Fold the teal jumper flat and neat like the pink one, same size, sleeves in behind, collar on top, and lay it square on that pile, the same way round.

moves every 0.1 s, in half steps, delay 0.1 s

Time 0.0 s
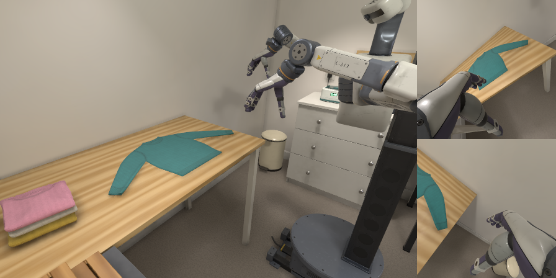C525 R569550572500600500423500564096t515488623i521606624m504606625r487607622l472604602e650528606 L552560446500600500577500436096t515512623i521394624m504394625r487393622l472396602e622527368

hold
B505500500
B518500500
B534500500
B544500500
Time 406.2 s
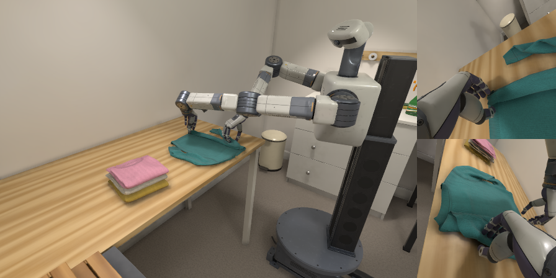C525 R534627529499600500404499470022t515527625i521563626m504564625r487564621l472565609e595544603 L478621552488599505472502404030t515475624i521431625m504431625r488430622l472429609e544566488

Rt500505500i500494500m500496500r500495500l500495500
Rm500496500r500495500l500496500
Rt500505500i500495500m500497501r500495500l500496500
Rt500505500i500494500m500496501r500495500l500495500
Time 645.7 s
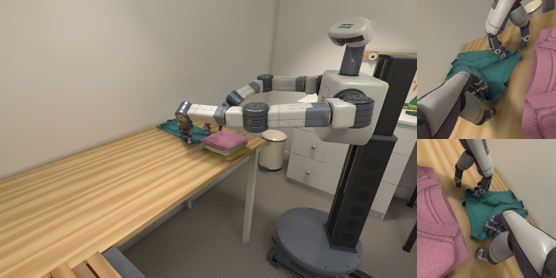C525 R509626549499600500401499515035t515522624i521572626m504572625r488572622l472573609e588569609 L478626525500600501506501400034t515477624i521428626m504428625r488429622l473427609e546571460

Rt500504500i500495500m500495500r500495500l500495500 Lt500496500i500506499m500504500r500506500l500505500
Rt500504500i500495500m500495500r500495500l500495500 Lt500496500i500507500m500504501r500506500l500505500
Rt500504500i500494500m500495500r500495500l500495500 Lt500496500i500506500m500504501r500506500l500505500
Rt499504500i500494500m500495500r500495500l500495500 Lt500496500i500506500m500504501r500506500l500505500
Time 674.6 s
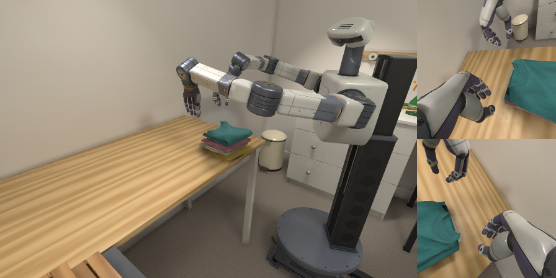C525 R521582546512599490402513515022t515528625i521565625m504565626r487566622l472567609e592543612 L490581503511599490506489401023t516471625i521434625m504434625r487435621l472432609e547546436

Lt546467485i504446491m500455503r498472503l497490500
Lt545451469i505437478m500436493r496444493l492473496
Lt520444458i504452474m501433476r496434478l490459487
Lt495454463i502475480m501460478r497455478l490459478
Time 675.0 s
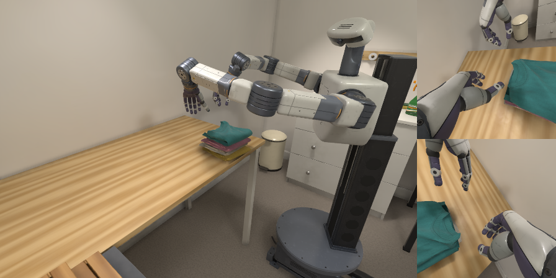C525 R521582546512599490402513515022t515528625i521565625m504565626r487566622l472567609e592543612 L490581503511599490506489401040t570423596i526368608m504368620r484379617l464405605e547546436

Lt491475478i501490490r499480485l496476483
Lt491490493i500495495m500493493r500493493l499488489
Lt494497499m500494494r500495494l500495495
L504500499501498502500t495498500
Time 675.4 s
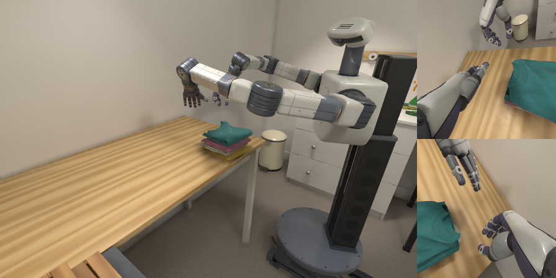C525 R521582546512599490402513515022t515528625i521565625m504565626r487566622l472567609e592543612 L490581503511599490506489401030t559397574i526357597m504348604r483357600l460379587e547546436

L514500500505492504500t499500500e506496462
L528502498509486506500t500499500m500499499e513496436
L538504496513482508500t499500500
L543508496517480511500m500499499
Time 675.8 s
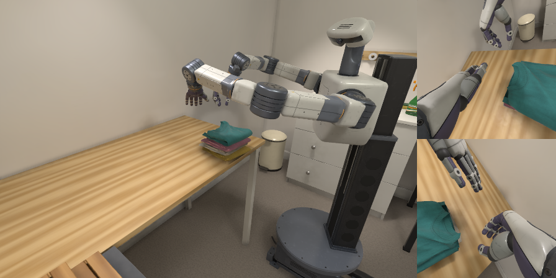C525 R521582546512599490402513515022t515528625i521565625m504565626r487566622l472567609e592543612 L495582504507600497516495401031t556397574i526357597m504346601r482356597l460378586e549546424

L547512498518476512500m500499499
L548518497518474512500
L548520497518474512500
L547524498518474512500e535502436
